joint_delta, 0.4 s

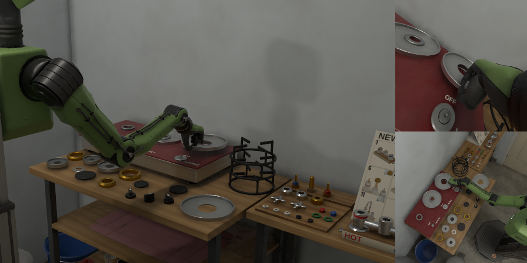R joints 37 -6 69 -58 -5, 717 -91 899, 20 4 -98, 97 11 20, 0, tips 18 39 106, 19 53 108, 6 45 62, -10 43 56. Torso joints 726. Base. Camera -723 -1276 1559, 74 60 -30, 63 -77 2

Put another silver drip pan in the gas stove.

R494501468539502501t501509495i502491495m500499501r500500500 B500500500
